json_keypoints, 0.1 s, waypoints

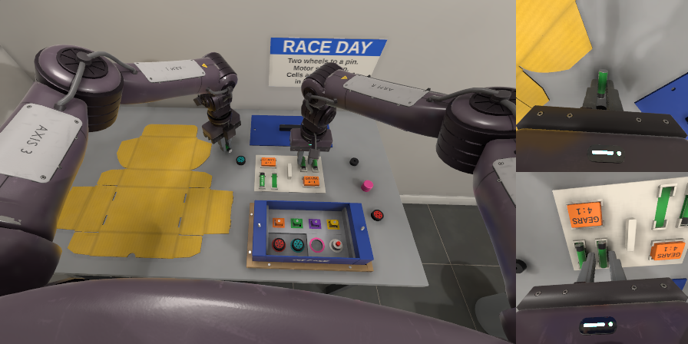R 579 -85 32, 0 0 -100, -10 100 0, 22. L 613 177 24, 0 0 -100, 78 -62 0, 13. Base. Head 7 57. Camera 128 9 642, 54 7 -84, 12 -99 0
{"right": {"points": [579.4, -84.4, 152.0, 581.4, -105.5, 32.1, 577.5, -64.0, 32.0]}, "left": {"points": [612.7, 177.1, 143.6, 625.9, 166.7, 23.6, 600.3, 187.1, 23.5]}, "base": [0.0, 0.0, 0.000], "head": [0.121, 0.994]}

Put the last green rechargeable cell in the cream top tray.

{"right": {"points": [539.2, -140.0, 198.6, 551.9, -170.8, 78.8, 527.1, -110.0, 78.5]}, "left": {"points": [587.7, 137.5, 179.1, 594.3, 129.7, 59.1, 581.6, 145.2, 59.1]}, "base": [0.5, -0.2, 0.000], "head": [0.113, 0.992]}
